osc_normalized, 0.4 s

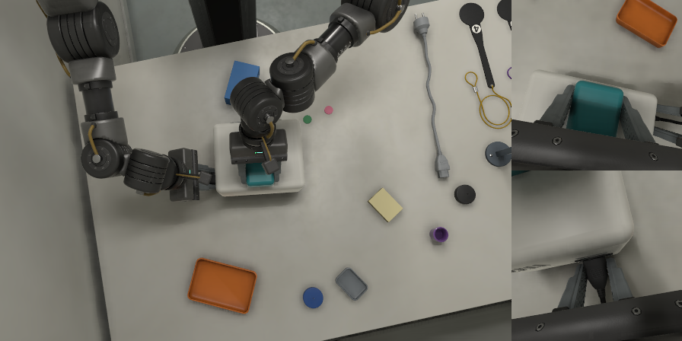R 519 -49 49, 1 48 -88, 100 -1 0, 29. L 533 70 134, 50 -1 -87, -1 -100 0, 60. Base. Camera 644 62 984, -14 0 -99, 8 100 -1

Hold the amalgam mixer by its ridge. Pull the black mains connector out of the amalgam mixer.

[-0.002, -0.132, -0.003, 0.000, 0.000, 0.000, 0.72, 0.000, 0.000, 0.000, 0.000, 0.000, 0.000, 0.16, 0.000, 0.000, 0.000]
